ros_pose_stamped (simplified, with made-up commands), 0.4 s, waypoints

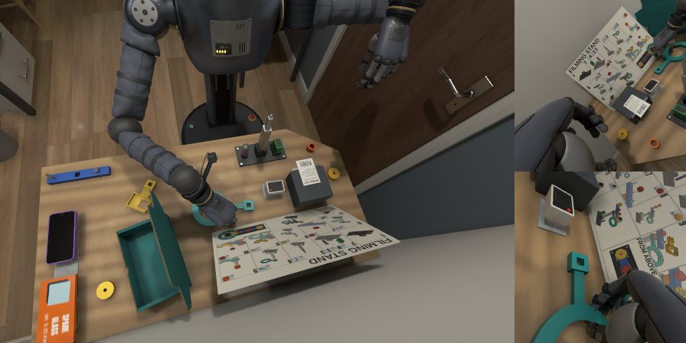R 604 -120 16, 9 -6 -99, 63 78 1, 10, tips 15 32 124, 25 55 125, 6 58 125, -10 40 61, -21 39 55. L 380 300 333, 0 0 -100, -94 34 0, 37, tips 15 -21 124, 24 -72 126, 6 -73 126, -10 -40 66, -21 -39 59. Base. Camera 750 -140 784, -33 20 -92, 24 96 12
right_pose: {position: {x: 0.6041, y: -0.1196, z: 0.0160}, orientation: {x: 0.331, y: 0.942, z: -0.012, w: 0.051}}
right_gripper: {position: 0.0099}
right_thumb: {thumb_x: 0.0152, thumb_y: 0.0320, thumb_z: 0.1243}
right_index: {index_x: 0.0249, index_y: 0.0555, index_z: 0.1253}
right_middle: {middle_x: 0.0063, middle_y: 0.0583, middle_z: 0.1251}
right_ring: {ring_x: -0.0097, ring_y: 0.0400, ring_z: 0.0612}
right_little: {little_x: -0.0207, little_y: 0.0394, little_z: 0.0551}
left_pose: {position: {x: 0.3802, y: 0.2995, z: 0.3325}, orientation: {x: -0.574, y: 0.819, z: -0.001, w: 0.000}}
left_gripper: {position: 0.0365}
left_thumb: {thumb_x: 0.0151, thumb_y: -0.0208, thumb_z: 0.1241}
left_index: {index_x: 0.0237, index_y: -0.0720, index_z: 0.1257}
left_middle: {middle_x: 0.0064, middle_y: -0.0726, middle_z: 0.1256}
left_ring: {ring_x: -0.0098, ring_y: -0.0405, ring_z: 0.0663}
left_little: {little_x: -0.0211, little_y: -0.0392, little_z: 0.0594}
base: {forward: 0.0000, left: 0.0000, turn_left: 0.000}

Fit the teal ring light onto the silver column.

right_pose: {position: {x: 0.5931, y: -0.1218, z: 0.0488}, orientation: {x: 0.329, y: 0.943, z: -0.010, w: 0.048}}
right_gripper: {position: 0.0000}
right_thumb: {thumb_x: 0.0187, thumb_y: 0.0608, thumb_z: 0.1124}
right_index: {index_x: 0.0211, index_y: 0.0421, index_z: 0.1194}
right_middle: {middle_x: 0.0053, middle_y: 0.0448, middle_z: 0.1182}
right_ring: {ring_x: -0.0097, ring_y: 0.0405, ring_z: 0.0583}
right_little: {little_x: -0.0207, little_y: 0.0393, little_z: 0.0532}
left_pose: {position: {x: 0.3801, y: 0.2995, z: 0.3325}, orientation: {x: -0.574, y: 0.819, z: -0.001, w: 0.000}}
left_gripper: {position: 0.0369}
left_thumb: {thumb_x: 0.0148, thumb_y: -0.0207, thumb_z: 0.1239}
left_index: {index_x: 0.0237, index_y: -0.0713, index_z: 0.1253}
left_middle: {middle_x: 0.0064, middle_y: -0.0721, middle_z: 0.1252}
left_little: {little_x: -0.0217, little_y: -0.0392, little_z: 0.0594}
